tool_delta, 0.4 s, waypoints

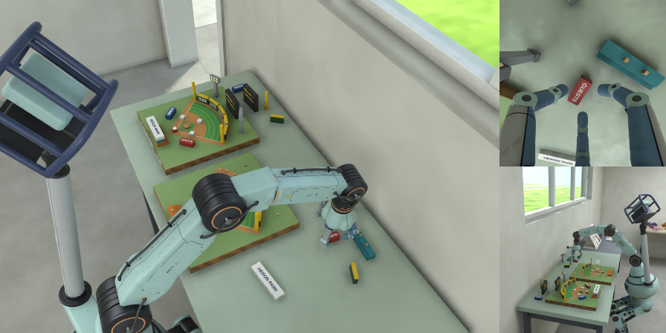R 237 1112 745, -2 100 6, 36 6 -93, 52, tips 0 -34 147, 30 17 147, -30 17 146. Base. Camera 1154, -1 74 68, 100 1 0

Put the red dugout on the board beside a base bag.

R500500523500500500492t500504500i497498500m503498500 B500500500
